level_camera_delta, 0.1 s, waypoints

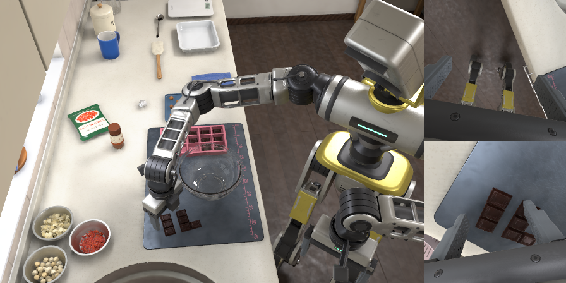R -130 972 614, 0 100 0, 57 0 82, 73. L 250 783 375, 0 100 0, -83 0 56, 110. Base. Camera 1011, 0 73 68, 100 0 0

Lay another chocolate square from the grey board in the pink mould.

R496500510500558500494 L500500500 B500500500
